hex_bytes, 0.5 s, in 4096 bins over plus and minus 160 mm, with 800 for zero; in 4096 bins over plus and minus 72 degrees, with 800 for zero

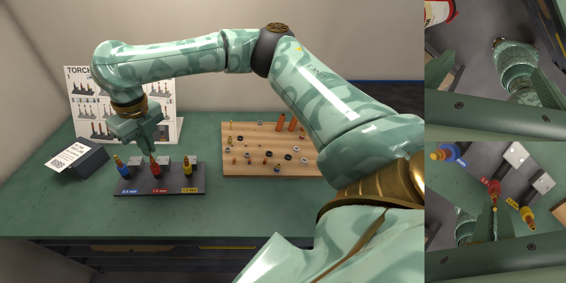R -167 330 314, 1 100 0, 58 -1 82, 7. L -409 216 -46, 0 100 0, 77 0 64, 110. Base. Head -40 44. Camera 514, 0 69 72, 100 0 0

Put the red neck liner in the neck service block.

7FC8048CF800800800FF8800800800800800800000800800800800800
